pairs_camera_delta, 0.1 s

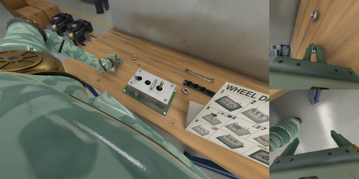R 445 512 177, 1 50 86, 77 55 -32, 110. L -128 -227 710, 28 -41 87, -6 89 45, 17. Base. Head 40 60. Camera 538, 0 -50 -87

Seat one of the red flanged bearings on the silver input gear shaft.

R: position x=+0 y=+0 z=+0 | L: position x=+0 y=+4 z=+6 rotation rx=-0.1 ry=-0.1 rz=+0.0 grip=-17 | base forward=+0 left=+0 turn_left=+0.0
